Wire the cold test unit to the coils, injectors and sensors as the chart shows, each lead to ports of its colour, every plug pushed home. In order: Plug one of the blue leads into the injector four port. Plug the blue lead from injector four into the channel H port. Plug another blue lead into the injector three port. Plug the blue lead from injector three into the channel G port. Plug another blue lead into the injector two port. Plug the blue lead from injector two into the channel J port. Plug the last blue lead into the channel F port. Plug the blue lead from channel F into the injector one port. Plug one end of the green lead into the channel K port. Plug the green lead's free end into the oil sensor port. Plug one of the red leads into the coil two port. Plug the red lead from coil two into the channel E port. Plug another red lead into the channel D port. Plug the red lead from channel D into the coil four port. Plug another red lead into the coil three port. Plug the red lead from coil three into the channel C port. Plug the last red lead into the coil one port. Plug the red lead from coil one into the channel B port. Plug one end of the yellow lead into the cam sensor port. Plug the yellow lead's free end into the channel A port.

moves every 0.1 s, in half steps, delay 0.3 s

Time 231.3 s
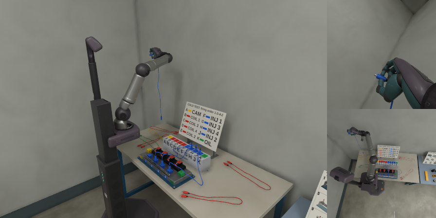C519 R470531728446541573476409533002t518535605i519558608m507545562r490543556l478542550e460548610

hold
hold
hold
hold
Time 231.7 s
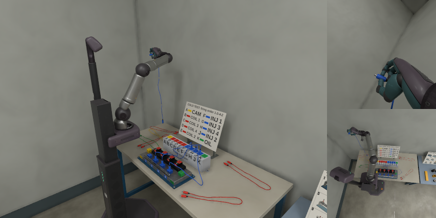C519 R470531728446541573476409533002t518535605i519558608m507545562r490543556l478542550e460548610

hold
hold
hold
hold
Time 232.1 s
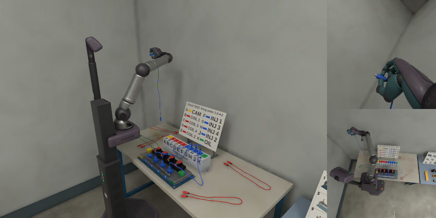C519 R470531728446541573476409533002t518535605i519558608m507545562r490543556l478542550e460548610

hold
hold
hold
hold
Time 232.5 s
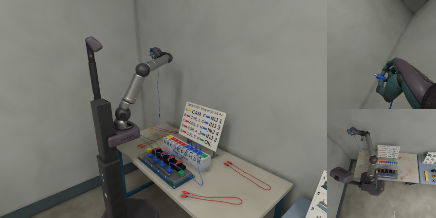C519 R470531728446541573476409533002t518535605i519558608m507545562r490543556l478542550e460548610

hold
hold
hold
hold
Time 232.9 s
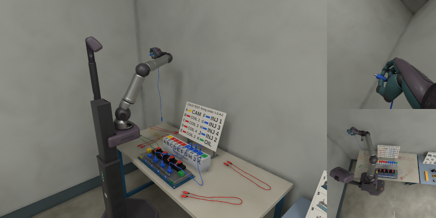C519 R470531728446541573476409533002t518535605i519558608m507545562r490543556l478542550e460548610

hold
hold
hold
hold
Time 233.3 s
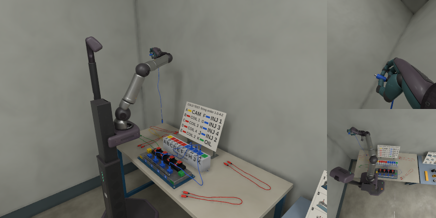C519 R470531728446541573476409533002t518535605i519558608m507545562r490543556l478542550e460548610

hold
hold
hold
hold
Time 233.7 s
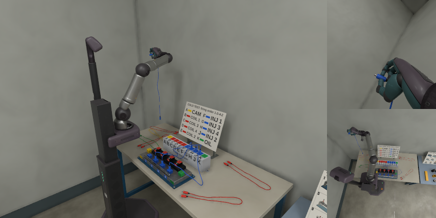C519 R470531728446541573476409533002t518535605i519558608m507545562r490543556l478542550e460548610

Rt499507496i501492495m500500501
hold
hold
hold
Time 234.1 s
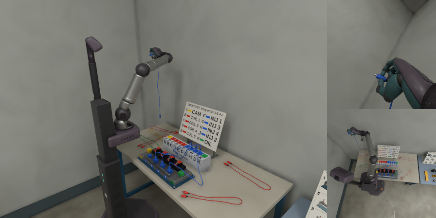C519 R470531728446541573476409533002t518535605i519558608m507545562r490543556l478542550e460548610

hold
hold
hold
hold
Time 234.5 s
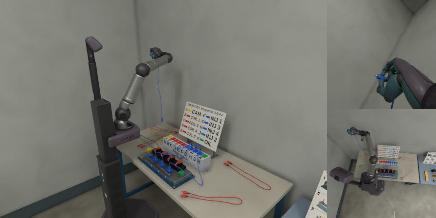C519 R470531728446541573476409533002t517535605i518558608m507545563r490543556l478542550e460548610

hold
hold
hold
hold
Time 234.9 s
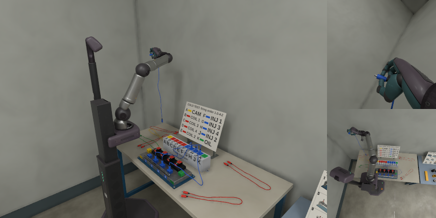C519 R470531728446541573476409533002t517535605i518558608m507545563r490543556l478542550e460548610

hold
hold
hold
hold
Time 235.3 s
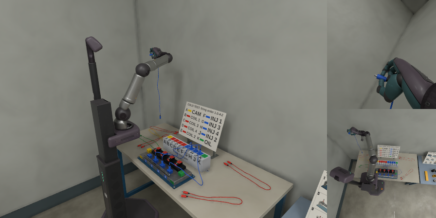C519 R470531728446541573476409533002t517535605i518558608m507545563r490543556l478542550e460548610

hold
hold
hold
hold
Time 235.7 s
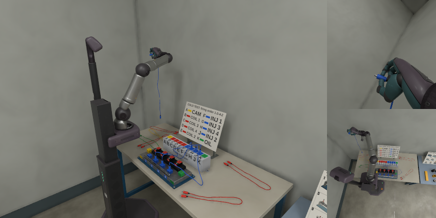C519 R470531728446541573476409533002t517535605i518558608m507545563r490543556l478542550e460548610

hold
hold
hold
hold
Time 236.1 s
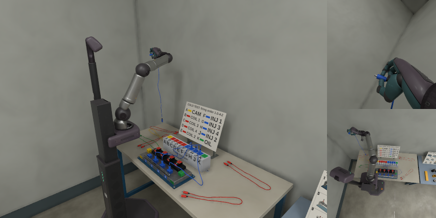C519 R470531728446541573476409533002t517535605i518558608m507545563r490543556l478542550e460548610

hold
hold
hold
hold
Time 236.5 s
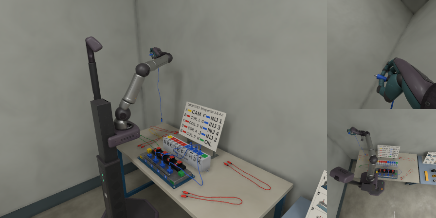C519 R470531728446541573476409533002t517535605i518558608m507545563r490543556l478542550e460548610

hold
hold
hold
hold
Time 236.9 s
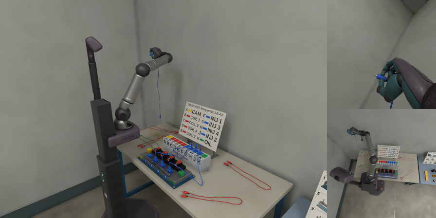C519 R470531728446541573476409533002t517535605i518558608m507545563r490543556l478542550e460548610

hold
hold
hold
R498500496501500499500t502507497
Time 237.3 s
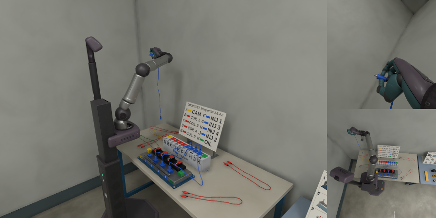C519 R470531728446541573476409533002t517535605i518558608m507545563r490543556l478542550e460548610

R500502494503502497500
R498506493505502494500
R498510490505502491500
R499514489508502488500
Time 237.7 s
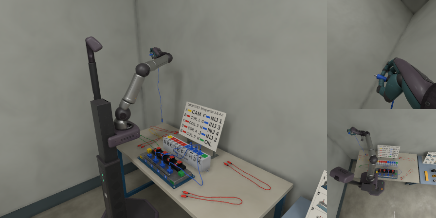C519 R470531728446541573475409533002t517535605i518558608m507545563r490543556l478542550e460548610

R498518487509504487500
R499520486512504484500
R498524485513506482500
R499528483516506479500
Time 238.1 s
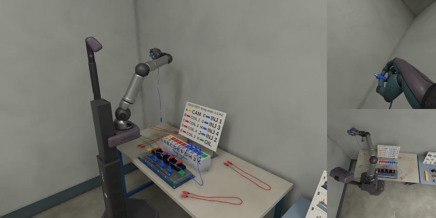C519 R470533727449541576471409530002t518535605i518558608m507545563r490543556l478542550e460548609

R499532480517506475500
R499536477520506472500
R499540477522508469500e492496476
R500546476525508466500
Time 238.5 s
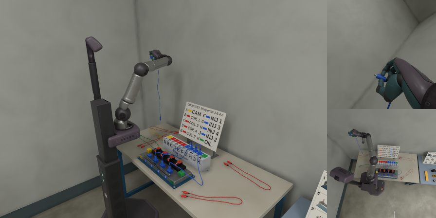C519 R470537725457540581462411523002t518535605i518558608m507545563r490543556l478542550e457546606

R499548475526510465500
R498550472528510463500
R497550473528510463500
R500552473528510463500
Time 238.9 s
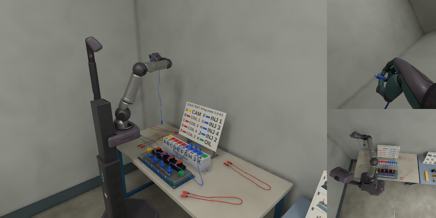C519 R471543722466536587449415515002t518535605i518558608m507545563r490543556l478542550e456546603

R500554473528510463500
R500554473526510462500
R500554473527510460500
R500554473527510460500t500508496
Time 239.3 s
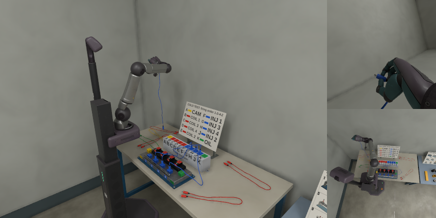C519 R471551719478528593433426506002t518535605i518558608m507545563r490543556l478542550e453545600

R499554475529510462500
R500554476529510462500e504502487
R499554475529510462500e506502487
R500554473528510463500e509504487
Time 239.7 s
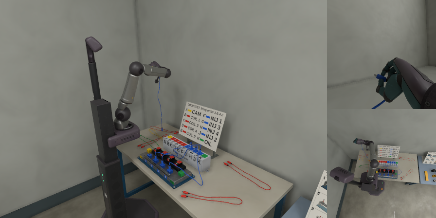C519 R472561714490515598418443500002t517535605i518558608m507545563r490543556l478542550e451544597

R500554473526510462500
R503554473526510462500
R506554473525512463500
R508556470522514466500
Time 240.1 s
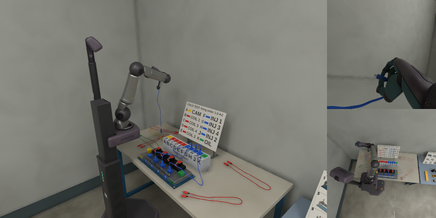C519 R473569711497501600408462498002t517535605i518558608m507545563r490543556l478542550e452544595

R512556465519518469500
R516558461517520472500
R520558456513524474500
R527560452509526478500
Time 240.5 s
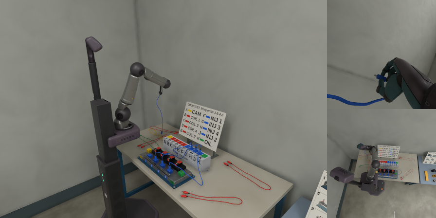C519 R474578707504488599402480501002t517535605i518558608m507545563r490543556l478542550e453545593

R531560447505528483500t502509496i502490495
R536562444501532487500i502491496
R540564440498534490500i502490495
R546566436494538495500t501512495i502488493
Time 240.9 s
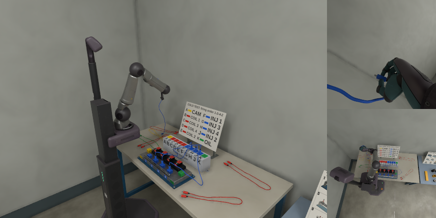C519 R479587699515480597401493514002t517535605i518558608m507545563r490543556l478542550e452545591

R548566431492540500500t501514494i502486492e483496480
R554568428489544509500t502516492i503485490
R558570423488548513500t503517491i504483489
R561572420488550519500t503519489i503481487
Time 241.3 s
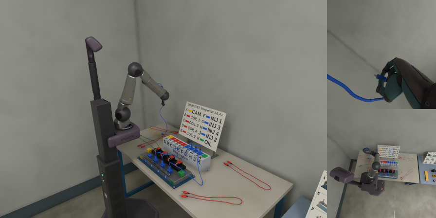C519 R487598690534481592406497534001t517535606i519558608m507545563r490543556l478542550e450544589

R561572420489552522500
R562574419490552523500
R560574417491552525500
R560576414491554525500
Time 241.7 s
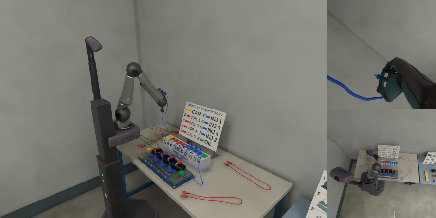C519 R498610677558491581419492558001t517535606i518557608m507545563r490543556l478542550e448544586

R557574415494554524500
R556576413494554524500e522516472
R554576412494556524500e528520469
R553576411496556523500e532522470
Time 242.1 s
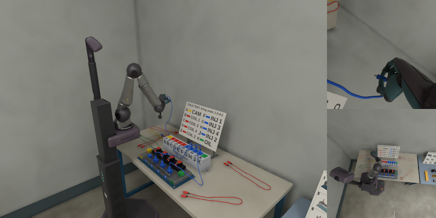C519 R508622663579503561440485579001t517535606i518557608m507545563r490543556l478542550e450545583

R550578408495556520500
R547578408495556520500
R546578407494558519500
R543578407494558519500
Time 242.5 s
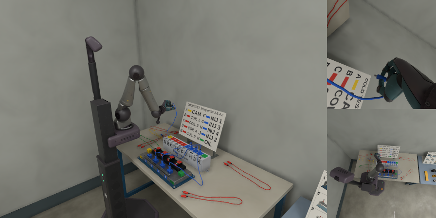C519 R518635648593515534469481593001t517535606i518557608m507545563r490543556l478542550e455549578

R540580407494558519500
R536582409492558517500
R533584412492558517500e562548488
R532584416492556517500e563554492
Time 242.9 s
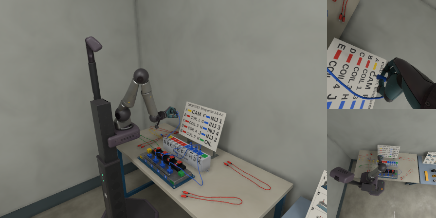C519 R526648632597526503502482598001t517535606i518557608m507545563r490543556l478542550e463554575

R531584423492552517500e563556495
R530582430492548517500e562556502
R529578440492544515500e560556505
R527574449494540513500e556556507
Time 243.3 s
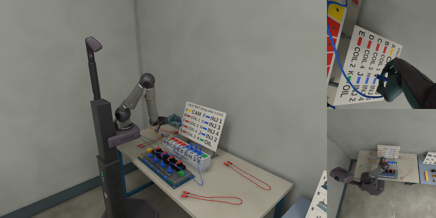C519 R531662617590534473533487594001t517535606i518557608m507545563r490543556l478542550e473562573

R524570455495536512500e550554507
R520564462496532513500e543548506
R518558468498526511500
R516552476499522510500
